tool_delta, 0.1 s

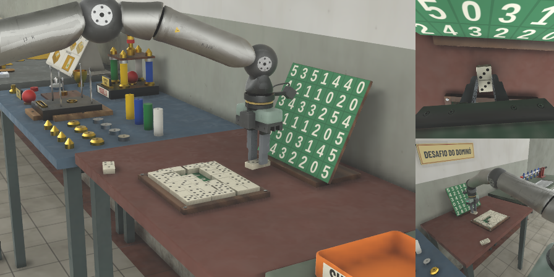R 117 436 1343, 0 100 0, 60 0 -80, 27. Base. Camera 475, 0 28 96, 100 0 0

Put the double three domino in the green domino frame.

R479498483500500476473
